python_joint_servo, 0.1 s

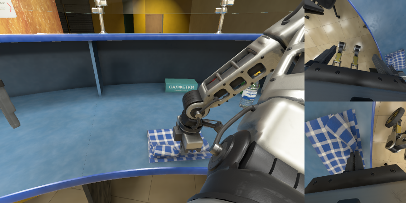R joints 19 134 -55 143 -96 39 -9, 208 -424 31, 11 -13 -98, -65 74 -17, 4. L joints 126 5 -95 76 -55 97 -109, 402 -32 272, 0 0 -100, 0 -100 0, 110. Torso joints 256. Camera 93 -74 409, 52 -72 -46, -81 -58 0
right.servo_j([0.333, 2.346, -0.955, 2.504, -1.678, 0.689, -0.158])
right.gripper.move(0.004)
left.servo_j([2.191, 0.096, -1.657, 1.319, -0.966, 1.701, -1.904])
left.gripper.move(0.110)
torso.move(0.256)

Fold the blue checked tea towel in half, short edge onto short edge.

right.servo_j([0.339, 2.355, -0.957, 2.506, -1.639, 0.688, -0.191])
right.gripper.move(0.025)
